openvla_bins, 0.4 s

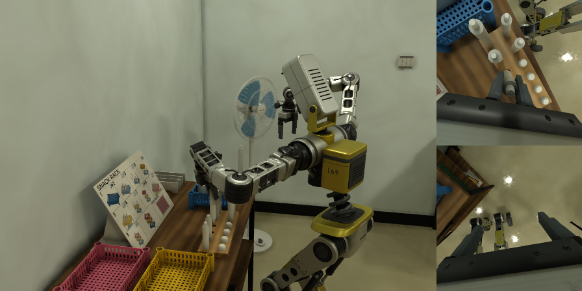R 351 -59 2141, 1 95 32, 67 -24 70, 110. L -18 196 1669, 25 85 47, 59 25 -77, 22. Base. Camera 867, -1 -95 -32

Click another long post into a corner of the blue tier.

128 128 128 128 128 128 255 95 75 157 128 103 119 0 128 128 128
